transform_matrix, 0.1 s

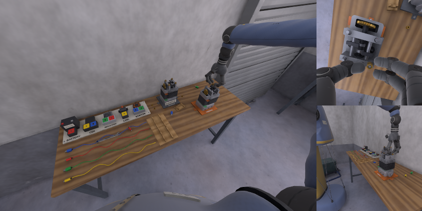R 864 -492 213, 0 0 -100, 85 53 -1, 17, tips 0 -20 159, 15 19 160, -15 19 160. Base. Head -4 47. Camera 137 -13 796, 67 -4 -74, -6 -100 0
matrix: -0.528 0.849 -0.004 0.864 0.849 0.528 -0.004 -0.492 -0.001 -0.006 -1.000 0.213; gripper: 0.017; thumb: 0.000 -0.020 0.159; index: 0.015 0.019 0.160; middle: -0.015 0.019 0.160
base: 0.000 0.000 0.000
head: -0.063 0.829

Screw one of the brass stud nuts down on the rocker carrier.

matrix: -0.815 0.580 -0.003 0.865 0.580 0.815 -0.004 -0.492 0.000 -0.005 -1.000 0.213; index: 0.015 0.020 0.160
head: -0.060 0.828
